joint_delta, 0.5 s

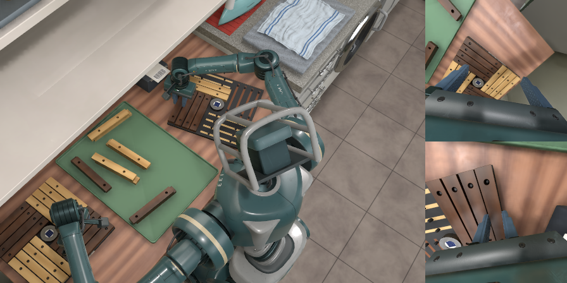R joints 92 35 -102 79 -86 80 -69, 545 -203 891, 1 0 -100, 92 38 0, 25. L joints 8 88 18 116 -81 114 -121, 321 432 1058, 0 0 -100, -53 85 0, 110. Torso joints 371. Base. Camera -206 563 2399, 31 -41 -86, -73 -68 6

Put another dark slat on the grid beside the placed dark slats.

R497499499499498497500510 L500501499500501499500500 B500500500
